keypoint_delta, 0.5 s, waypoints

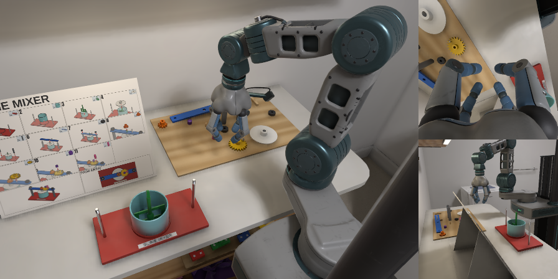R 88 578 685, 1 100 -1, -77 0 -64, 44, tips 0 -31 157, 31 0 157, 0 31 158, -32 0 157. Base. Camera 736, 4 66 75, 100 -6 0

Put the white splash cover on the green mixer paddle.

R631560639505501483493501522t500500500i500500500m500499500r500500500
